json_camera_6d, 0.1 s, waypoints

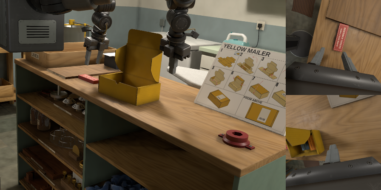R 113 -95 1327, -5 81 59, 69 45 -56, 0. L -239 -158 1657, -26 86 44, 70 -15 70, 56. Base. Camera 454, 8 -95 -29
{"right": {"position": [0.113, -0.095, 1.327], "rotation": [0.719, -0.381, 0.581, 0.693, 0.452, -0.562], "gripper": 0.000}, "left": {"position": [-0.239, -0.158, 1.657], "rotation": [-0.664, -0.493, 0.563, 0.701, -0.146, 0.698], "gripper": 0.056}, "base": [0.000, 0.000, 0.000]}

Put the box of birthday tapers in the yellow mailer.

{"right": {"position": [0.114, -0.094, 1.327], "rotation": [0.720, -0.384, 0.577, 0.692, 0.455, -0.561], "gripper": 0.000}, "left": {"position": [-0.248, -0.165, 1.684], "rotation": [-0.680, -0.489, 0.546, 0.683, -0.151, 0.715], "gripper": 0.056}, "base": [0.000, 0.000, 0.001]}
